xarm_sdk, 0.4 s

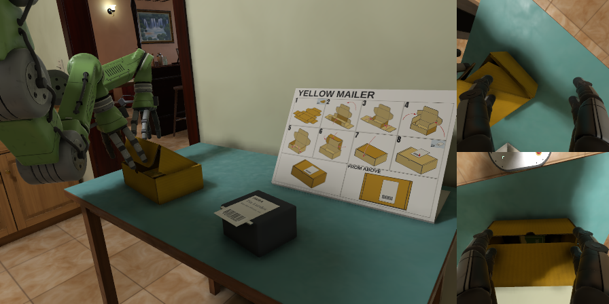R 367 53 123, 25 -3 -97, 11 99 0, 126, tips 18 -74 147, 18 74 146, -18 75 147, -18 -74 147. L 520 189 130, -16 -13 -98, 76 62 -21, 126, tips 18 74 147, 18 -74 147, -18 -74 146, -18 74 147. Base. Camera -49 -793 388, 67 68 -29, 70 -71 -8
right.set_servo_cartesian([367.0, 53.0, 123.2, -179.9, 14.8, 173.8])
right.set_gripper_position(850)
right.move_thumb(18.2, -73.9, 146.9)
right.move_index(18.4, 73.9, 146.3)
right.move_middle(-18.4, 74.5, 146.5)
right.move_ring(-18.4, -74.3, 146.8)
left.set_servo_cartesian([520.2, 189.2, 129.8, -168.0, 0.0, 129.4])
left.set_gripper_position(850)
left.move_thumb(18.3, 74.4, 147.0)
left.move_index(18.4, -74.1, 146.8)
left.move_middle(-18.4, -74.4, 146.0)
left.move_ring(-18.4, 73.8, 146.7)
base.move(0.0, 0.0, 0.0)

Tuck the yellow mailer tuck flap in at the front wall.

right.set_servo_cartesian([383.6, 50.8, 115.0, -179.8, 14.9, 173.7])
right.move_thumb(18.2, -73.8, 146.9)
right.move_index(18.4, 74.0, 146.3)
right.move_middle(-18.4, 73.5, 146.5)
left.set_servo_cartesian([519.2, 189.4, 126.9, -168.1, -0.1, 129.3])
left.move_thumb(18.3, 73.9, 146.9)
left.move_index(18.4, -73.7, 146.9)
left.move_middle(-18.4, -73.9, 146.1)
left.move_ring(-18.4, 73.6, 146.9)
base.move(0.0, 0.1, 0.0)
